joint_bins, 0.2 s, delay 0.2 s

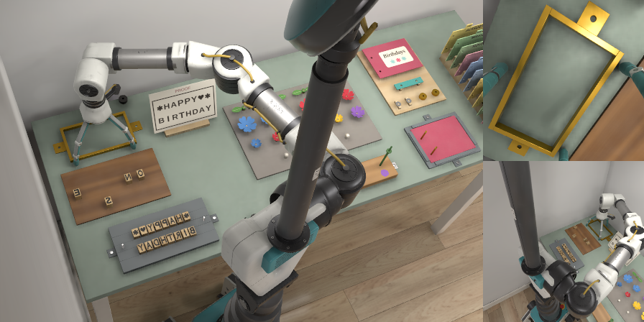R joints 97 3 -103 54 -81 80 65, 637 97 13, 0 0 -100, -97 26 0, 175, tips 0 -96 200, 84 48 200, -83 48 200. Torso joints 288. Base. Camera -262 499 1572, 34 -39 -86, -61 -79 11

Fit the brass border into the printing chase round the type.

128 128 128 128 128 128 128 211 128 131 128 123 125 128 133 125 128 128 128 128 128
